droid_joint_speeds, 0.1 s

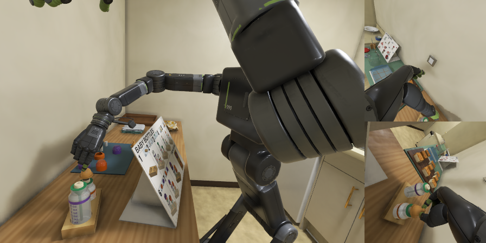R joints 89 25 -109 74 106 -30 -48, 597 -54 977, 35 -6 -93, 16 99 0, 1, tips 15 35 124, 16 59 125, 7 43 69, -10 41 61, -21 40 55. L joints 87 35 -35 102 49 -103 108, 546 190 1405, 54 -61 -58, -69 -71 12, 96, tips 15 12 123, 21 -106 124, 4 -106 125, -13 -107 122, -28 -104 102. Torso joints 393. Base. Camera 474 530 1300, -33 -91 -26, -94 32 9

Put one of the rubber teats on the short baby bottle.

[-0.10, -0.01, 0.04, -0.06, 0.02, 0.05, -0.09, 1.00, 0.000, 0.000, 0.000, 0.000, 0.000, 0.000, 0.000, 0.000, 0.000, 0.000, 0.000, 0.000, 0.000, 0.000, 0.000, 0.00, 0.00, 0.00, 0.00, 0.00, 0.00, 0.00, 0.00, 0.000, 0.000, 0.000, 0.000, 0.000, 0.000, 0.000, 0.000, 0.000, 0.000, 0.000, 0.000, 0.000, 0.000, 0.000, 0.000, 0.000, 0.000, 0.00]
